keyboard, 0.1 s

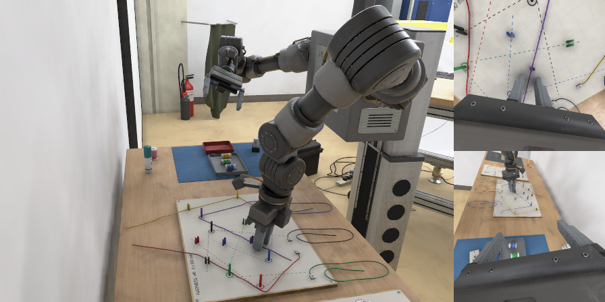R -7 312 1192, -8 49 -87, -90 -40 -15, 110. L 92 528 720, -14 99 10, 60 0 80, 22. Camera 548, 1 38 92, 100 -2 0

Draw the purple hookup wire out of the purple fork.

L> x22
